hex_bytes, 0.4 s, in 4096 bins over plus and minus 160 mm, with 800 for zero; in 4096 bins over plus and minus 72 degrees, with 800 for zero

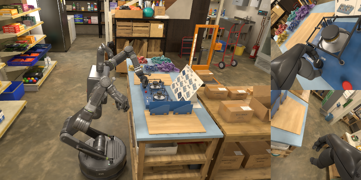R -64 719 1018, 0 100 0, 97 0 -26, 26, tips 15 26 125, 24 67 125, 6 68 125, -10 40 66, -21 39 60. L 122 887 1671, 5 100 -5, -42 -3 -91, 37, tips 15 -21 124, 24 -73 125, 6 -73 125, -10 -40 63, -22 -40 57. Base. Camera 962, 2 49 87, 100 -3 0

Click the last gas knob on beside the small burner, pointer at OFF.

800800800800800800BAC8008008008008008008008008008008008008008008008098007CB8008008009D3800800800800800800800800800800801814800800800800800800
